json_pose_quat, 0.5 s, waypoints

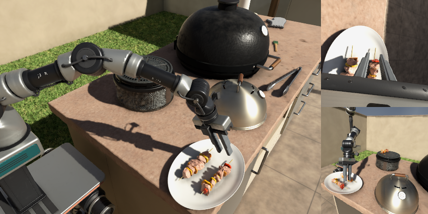R 528 -610 88, 23 -38 -90, -6 -93 37, 31. Camera -66 -810 743, 60 52 -61, 65 -76 -1
{"arm": {"position": [0.528, -0.610, 0.088], "rotation": [0.192, 0.974, -0.009, 0.120], "gripper": 0.031}}

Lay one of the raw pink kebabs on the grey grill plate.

{"arm": {"position": [0.534, -0.625, 0.061], "rotation": [0.194, 0.974, -0.009, 0.119], "gripper": 0.014}}
